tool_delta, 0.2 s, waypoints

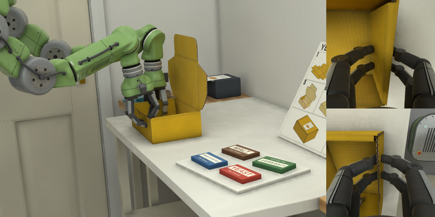R -81 413 1588, 16 99 5, -93 16 -32, 0, tips 19 -6 144, 18 6 142, -18 6 142, -18 -7 143. L -51 433 1770, 0 100 1, -30 0 95, 22, tips 19 19 145, 18 -19 145, -18 -19 145, -18 19 145. Base. Camera 467, -2 23 97, 100 7 0

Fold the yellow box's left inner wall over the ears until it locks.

R500503507500500499500t500517491i500476486m500476486r500526485 L499505499500500500482t500486495i500516494m500518493r500479492 B499501500
